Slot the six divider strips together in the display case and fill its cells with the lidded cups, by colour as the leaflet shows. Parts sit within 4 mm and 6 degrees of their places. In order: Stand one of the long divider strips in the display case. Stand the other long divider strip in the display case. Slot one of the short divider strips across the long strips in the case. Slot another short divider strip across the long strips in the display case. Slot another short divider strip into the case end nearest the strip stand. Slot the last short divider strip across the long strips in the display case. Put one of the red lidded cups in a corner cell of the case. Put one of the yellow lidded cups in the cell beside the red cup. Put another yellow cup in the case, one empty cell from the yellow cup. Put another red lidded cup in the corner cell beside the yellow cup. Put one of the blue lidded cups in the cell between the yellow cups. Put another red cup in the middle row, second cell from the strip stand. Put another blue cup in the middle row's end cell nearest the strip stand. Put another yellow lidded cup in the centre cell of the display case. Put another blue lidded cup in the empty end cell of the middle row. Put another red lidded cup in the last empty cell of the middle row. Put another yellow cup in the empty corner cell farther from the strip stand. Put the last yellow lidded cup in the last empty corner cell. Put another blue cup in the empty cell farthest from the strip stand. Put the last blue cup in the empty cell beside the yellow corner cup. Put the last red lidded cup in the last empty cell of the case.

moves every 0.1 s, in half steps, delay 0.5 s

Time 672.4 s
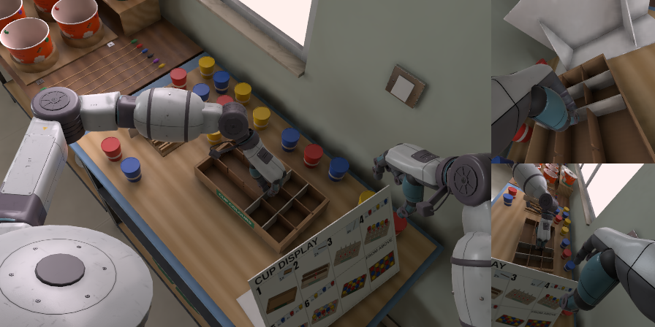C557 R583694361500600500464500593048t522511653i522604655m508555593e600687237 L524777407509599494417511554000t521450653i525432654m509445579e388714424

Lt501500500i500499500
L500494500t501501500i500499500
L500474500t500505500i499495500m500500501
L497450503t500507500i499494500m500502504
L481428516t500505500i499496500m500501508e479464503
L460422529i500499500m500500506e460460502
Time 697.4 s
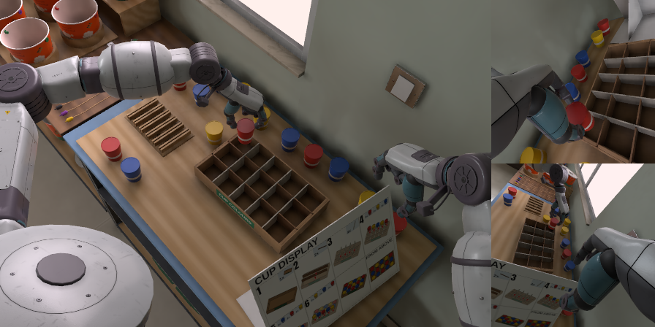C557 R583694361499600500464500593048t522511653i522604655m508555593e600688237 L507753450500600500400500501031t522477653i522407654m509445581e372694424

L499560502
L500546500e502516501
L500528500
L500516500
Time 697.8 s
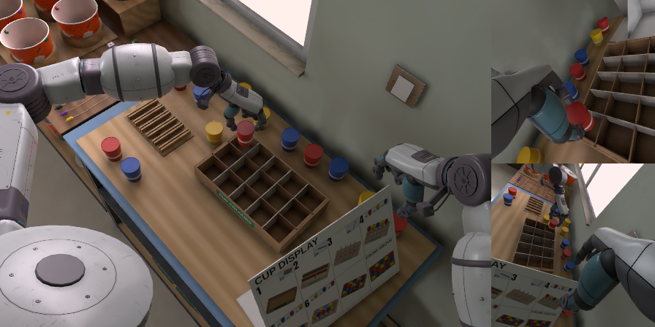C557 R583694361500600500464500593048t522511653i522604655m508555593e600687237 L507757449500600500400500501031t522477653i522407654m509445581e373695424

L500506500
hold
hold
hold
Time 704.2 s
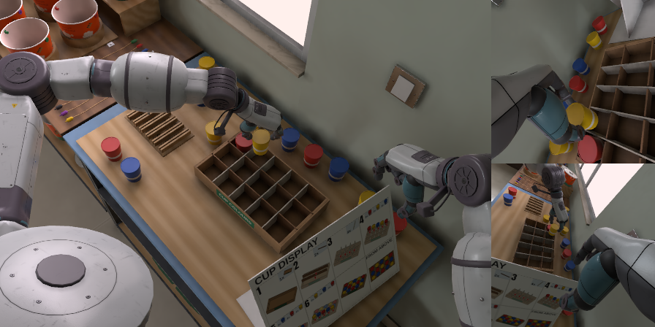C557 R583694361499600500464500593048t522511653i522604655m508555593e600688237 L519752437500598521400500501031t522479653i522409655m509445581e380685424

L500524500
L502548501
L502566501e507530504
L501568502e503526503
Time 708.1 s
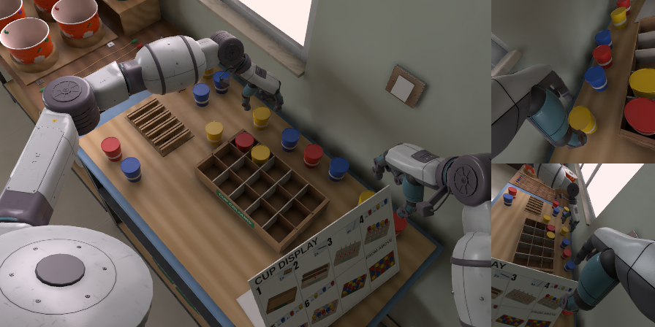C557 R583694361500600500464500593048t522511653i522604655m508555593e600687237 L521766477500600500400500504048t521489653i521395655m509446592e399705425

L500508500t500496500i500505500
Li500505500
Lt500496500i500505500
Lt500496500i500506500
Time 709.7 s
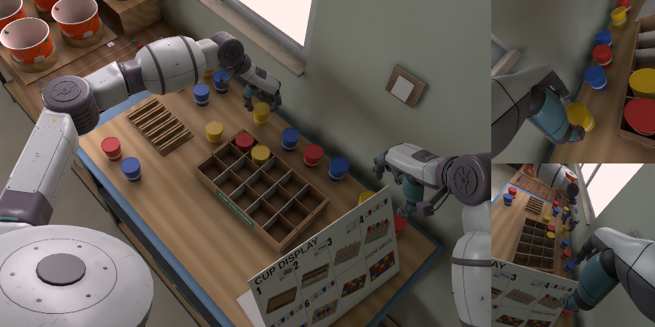C557 R583694361499600500464500593048t522511653i522604655m508555593e600688237 L521764476500600500400500504031t522479653i522408655m509446587e398703425

L535498396
L535498396
L536504394
L537502396e524472496
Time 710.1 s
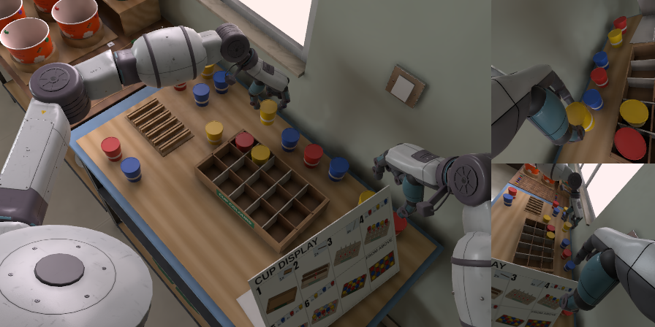C557 R583694361499600500464500593048t522511653i522604655m508555593e600687236 L526749463500600501400500503031t522478653i522408655m509446583e396693425

L537504398500498500500e526472494
L533508405e528476495
L530510415e528486495
L520518439e526494496
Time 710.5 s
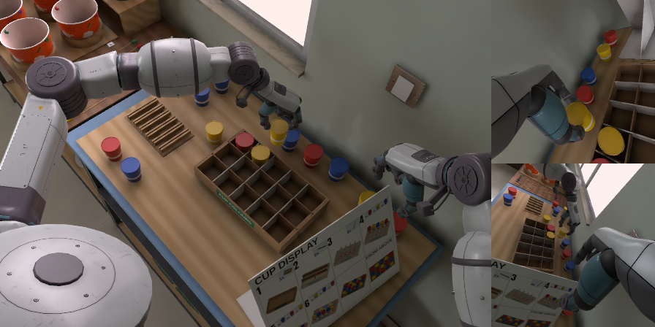C557 R583694361499600500464500593048t522511653i522604655m508555593e600687236 L533748442500600500400500502031t522478653i522408655m509445581e396688424

L511526464e515504500
L506520485
L502508494498500499500
hold
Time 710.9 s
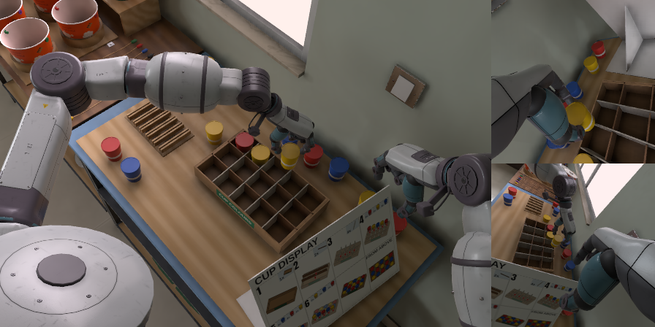C557 R583694361499600500464500593048t522511653i522604655m508555593e600688237 L540749422500600501400500501031t522478653i522409655m509445581e401684423

hold
hold
L500522500
L500546500
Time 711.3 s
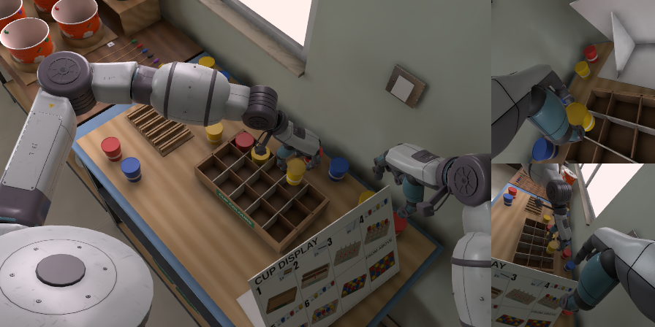C557 R583694361500600500464500593048t522511653i522604655m508555593e600688237 L544753413500600501400500501031t522478653i522409655m509445581e405683423

L500568500
L500570500e508526502
L500562500e506522502
L500544500
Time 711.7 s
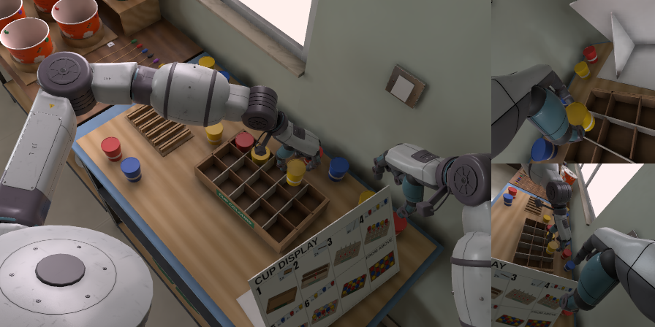C557 R583694361500600500464500593048t522511653i522604655m508555593e600688237 L543753412500600500400500501031t522478653i522409655m509445581e405683423

L500528500
L500516500
hold
hold
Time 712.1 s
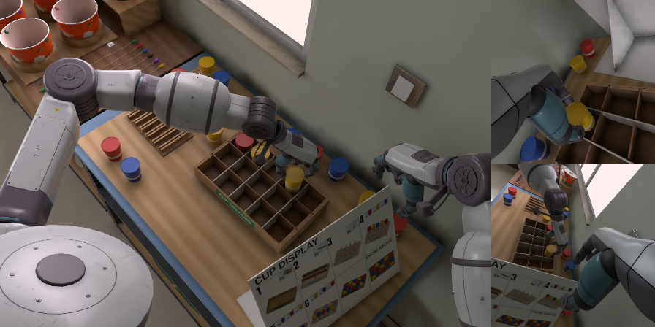C557 R583694361500600500464500593048t522511653i522604655m508555593e600688237 L543764412500600500400500501031t522478653i522409655m509445581e406689423

hold
L500504500
L499506502
hold
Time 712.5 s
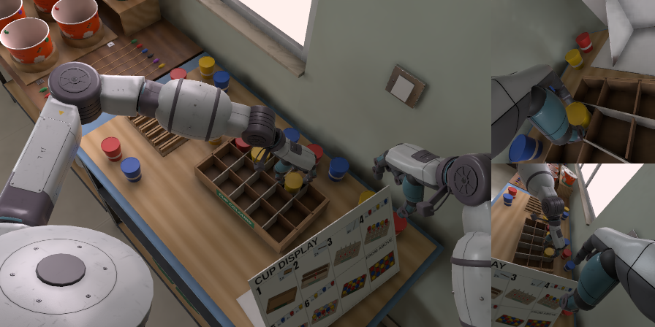C557 R583694361500600500464500593048t522511653i522604655m508555593e600688237 L544771412500600500400500501031t522478653i522409655m509445581e406692424

hold
hold
L500502500t500498500i500503500
L498500499t500500501i500500501
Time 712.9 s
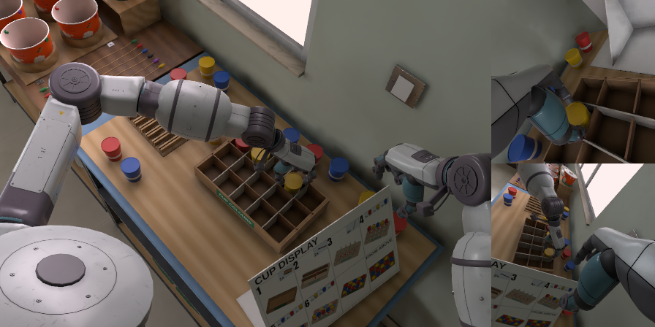C557 R583694361500600500464500593048t522511653i522604655m508555593e600688237 L544771412500600500400500501031t522478653i522409655m509445581e406692424

Lt500501500i500499500
L499500502
Lt500501499i500499499
L500494500i500499500
L501476498t500505500i500495500m500500501
L503456505t500508500i500491500m500501506
L523454533t500508501i500490500m500500507e517486496
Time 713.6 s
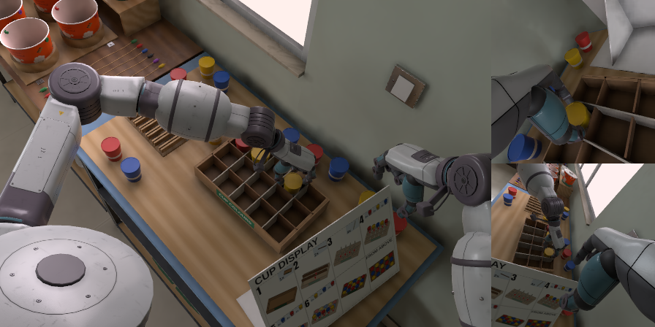C557 R583694361500600500464500593048t522511653i522604655m508555593e600688237 L543771412500600500400500501033t522480653i522407655m509445581e406692424

L541466566500502500500t500504500i500494500m500500507e534500494
L556484587500504500500t500501500m499500506e556516492
L559496592
L556502587500502500500m500500503
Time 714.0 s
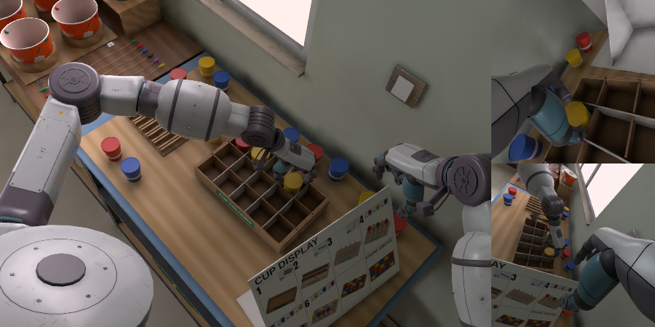C557 R583694361499600500464500593048t522511653i522604655m508555593e600688237 L543770412500600500400500501036t521482653i522405655m509445581e406692424

L546508576502502501500
L535514555502502499500e549522488
L522522535e531514492
L510516517e513510497
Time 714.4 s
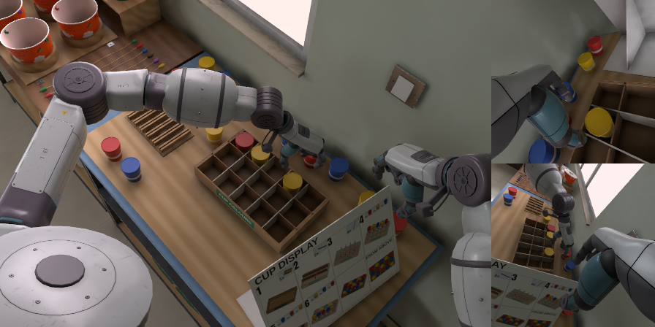C557 R582694361500600500464500593048t522511653i522604655m508555593e600688237 L550762423500600500400500503047t521489653i522396655m509445590e412692423

hold
hold
hold
hold
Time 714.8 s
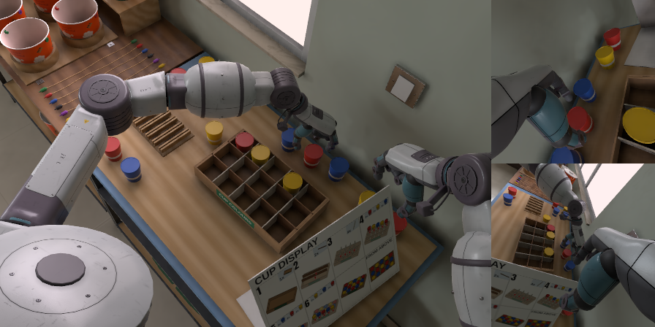C557 R583694361500600500464500593048t522511653i522604655m508555593e600687237 L560764438500600499400500504047t521489653i522396655m509446593e424698420

L501516496t500495500i500503500
L502530494t500494500i500505500
L499534496t500494500i500505500
L499524498t500496500i500505500
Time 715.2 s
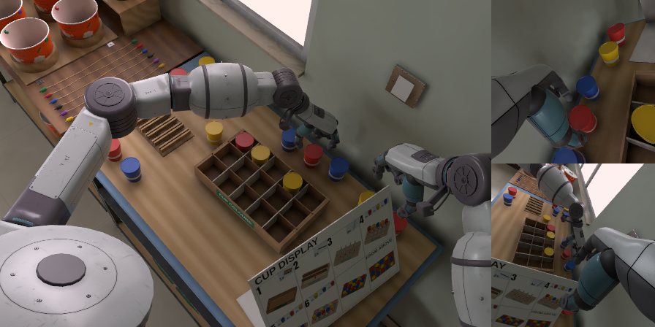C557 R583694361500600500464500593048t522511653i522604655m508555593e600688237 L561766441500600500400500504047t521489653i522396655m509446593e425700420

L500512500t500496500i500505500
Li500505500
Lt500496500i500505500
Lt500501500i500501500
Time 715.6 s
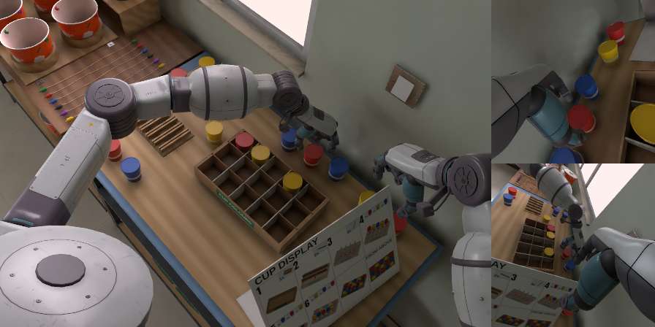C557 R583694361500600500464500593048t522511653i522604655m508555593e600688237 L561769440500600500400500504042t521485653i522398655m509446593e425701420

Lt500498500i500503500m500500499
L500486500t500495499i500505499m500501496
L499462498
L497432489t501493500i501506500m500500496e493456502
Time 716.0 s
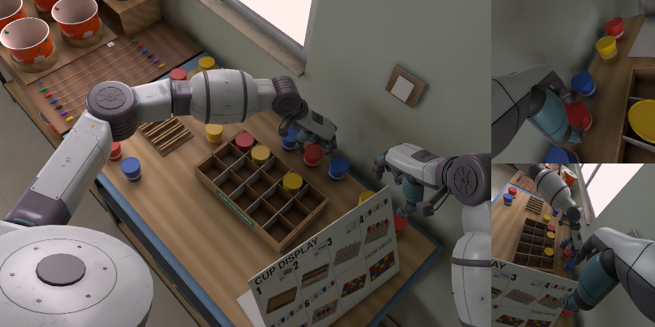C557 R583694361500600500464500593048t522511653i522604655m508555593e600688237 L561772440500600500400500504034t521480653i522405655m509446593e425703420

L495410472i501506500m500500496e485438502
L493408447499498502500m500500496
L490426419499498502500m500500496
L487454399500498500500e473446501
L483480388500498500500t500495499m500499497e475450500
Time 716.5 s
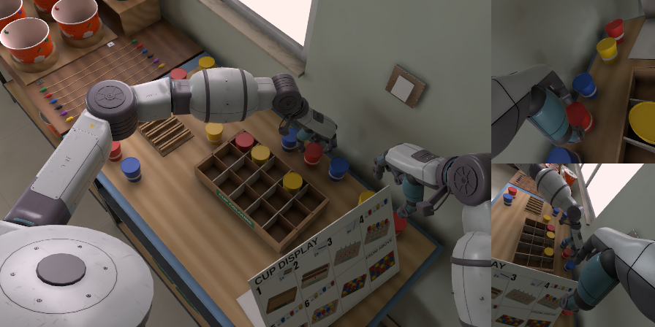C557 R583694361499600500464500593048t522511653i522604655m508555593e600688237 L561769440500600500400500504032t521479653i522407654m509446589e425702420

L485496391e484462498
L485508397498498501500e490472497
L490512419
L492518442
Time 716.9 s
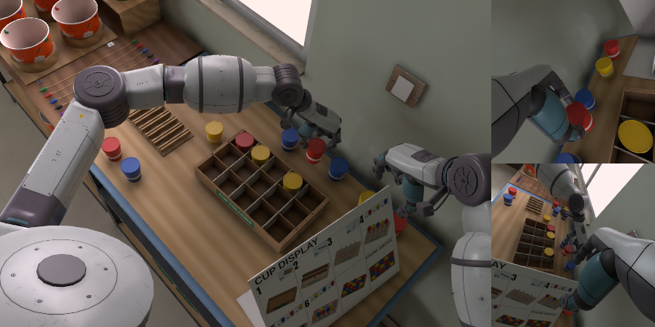C557 R583694361499600500464500593048t522511653i522604655m508555593e600688237 L560752430500600500400500503031t522478653i522407655m509446584e422690420

L496520466
hold
L501502498
hold
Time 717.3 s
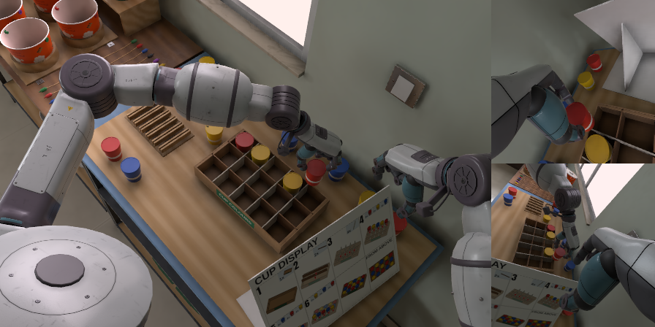C557 R583694361499600500464500593048t522511653i522604655m508555593e600688237 L556750408500600501400500502031t522478653i522407655m509445582e418681420

hold
L500524500
L500548500e505516503
L500570500
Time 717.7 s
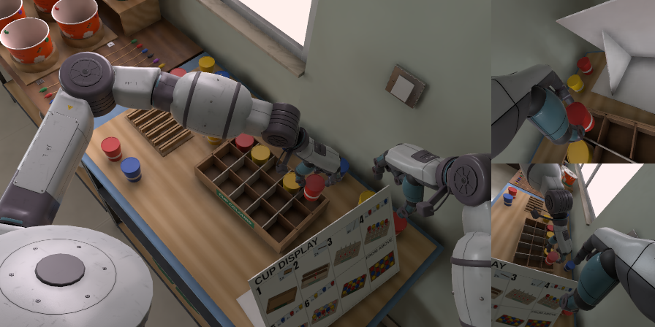C557 R583694361499600500464500593048t522511653i522604655m508555593e600687237 L555753400500600500400500501031t522478653i522407655m509445582e418680420

L502568501
L500562500
L500546500
L500528500
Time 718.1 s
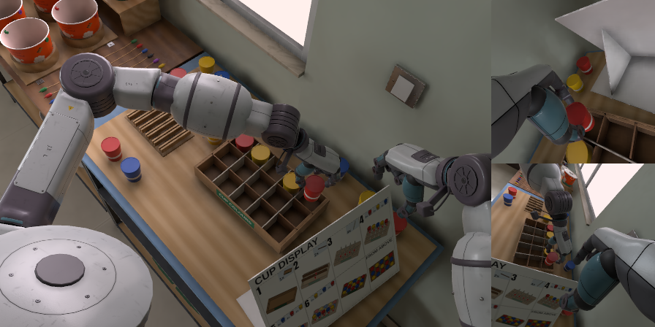C557 R583694361500600500464500593048t522511653i522604655m508555593e600687237 L555755400500600500400500501031t522478653i522407655m509445582e418681420

L500516500
hold
hold
hold
